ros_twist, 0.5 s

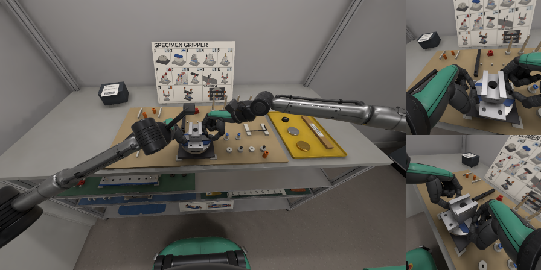R 479 -40 75, -25 38 -89, 83 55 0, 0, tips 18 34 107, 19 55 109, 6 43 74, -10 40 66, -21 39 60. L 479 48 76, 20 -42 -89, -90 -43 0, 0, tips 18 -37 107, 19 -56 109, 7 -43 74, -10 -40 66, -22 -39 59. Base. Head -3 40. Camera 146 -4 456, 67 -4 -74, -5 -100 1

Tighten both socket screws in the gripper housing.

right_twist: {linear: {x: -0.001, y: -0.003, z: -0.001}, angular: {x: -0.02, y: 0.00, z: -0.42}}
right_gripper: {position: 0.000}
right_thumb: {thumb_x: 0.000, thumb_y: 0.014, thumb_z: -0.005}
right_index: {index_x: 0.003, index_y: -0.014, index_z: -0.007}
right_middle: {middle_x: 0.001, middle_y: -0.001, middle_z: -0.007}
right_ring: {ring_x: 0.000, ring_y: 0.000, ring_z: -0.006}
right_little: {little_x: -0.001, little_y: 0.003, little_z: -0.006}
left_twist: {linear: {x: 0.000, y: -0.001, z: 0.000}, angular: {x: 0.02, y: 0.00, z: -0.44}}
left_gripper: {position: 0.000}
left_thumb: {thumb_x: 0.000, thumb_y: -0.003, thumb_z: -0.004}
left_index: {index_x: 0.003, index_y: 0.013, index_z: -0.005}
left_middle: {middle_x: 0.000, middle_y: 0.000, middle_z: -0.005}
left_ring: {ring_x: 0.002, ring_y: 0.001, ring_z: -0.004}
left_little: {little_x: 0.000, little_y: -0.003, little_z: -0.004}
cmd_vel: {linear: {x: 0.000, y: 0.000}, angular: {z: 0.000}}
head: {pan: 0.00, tilt: 0.00}
